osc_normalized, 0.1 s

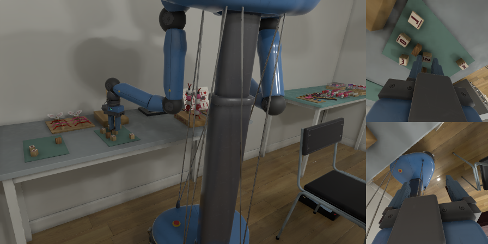R 220 -216 93, 0 0 -100, 0 -100 0, 94. L 227 475 43, -1 0 -100, -58 -81 1, 28. Base. Camera -983 403 512, 91 -22 -34, -22 -97 6

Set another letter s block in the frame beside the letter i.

[0.000, 0.000, 0.000, 0.000, 0.000, 0.000, -1.00, 0.002, 0.001, -0.020, 0.000, 0.000, 0.000, 0.40, 0.000, 0.000, 0.000]
